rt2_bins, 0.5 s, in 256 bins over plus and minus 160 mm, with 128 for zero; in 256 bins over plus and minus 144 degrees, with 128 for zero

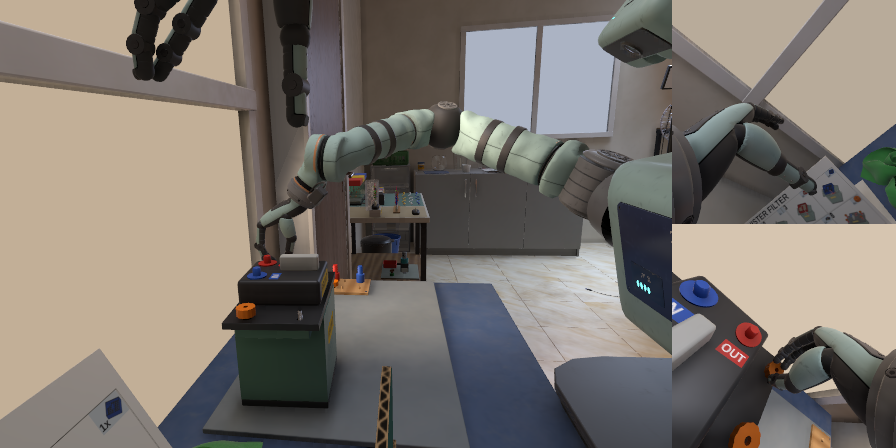R 642 -176 196, -1 1 -100, 100 -5 -1, 15, tips 12 26 105, 20 53 105, 5 53 104. L 536 240 445, 34 0 -94, -94 0 -34, 81, tips 13 10 103, 18 -89 104, 3 -90 105. Base. Camera 426 501 413, 15 -96 -22, -99 -15 -4

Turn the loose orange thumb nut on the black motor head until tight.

0 130 128 128 128 128 71 210 128 128 128 128 128 128 129 128 129 129 129 128 128 128 128 0 128 128 128 128 128 128 128 128 128 128 128 128
